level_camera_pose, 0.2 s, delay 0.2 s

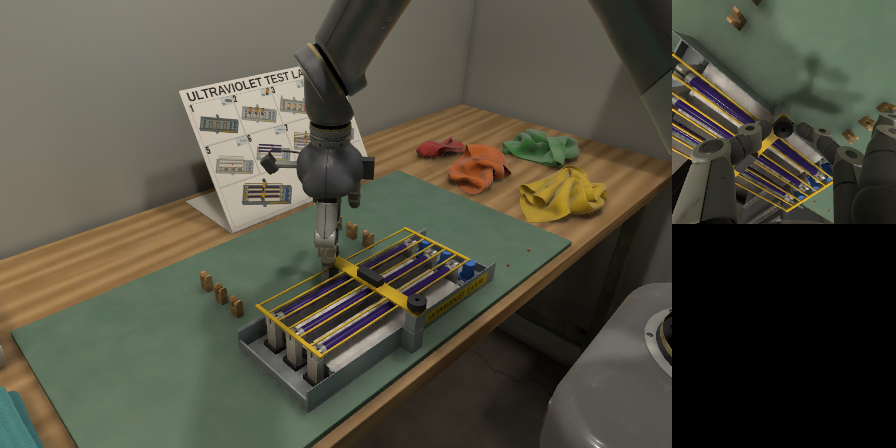R -4 453 719, 0 100 3, 10 -3 99, 33, tips 0 -29 176, 30 122 160, 0 27 178, -30 122 159. Base. Camera 565, 1 50 86, 100 -1 0
R499613430500600503510497599033t500500500i500500500m500500500r500500500 B500500500

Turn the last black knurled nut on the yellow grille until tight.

R499613430498600502431497573033i500504497m500499500r500502498
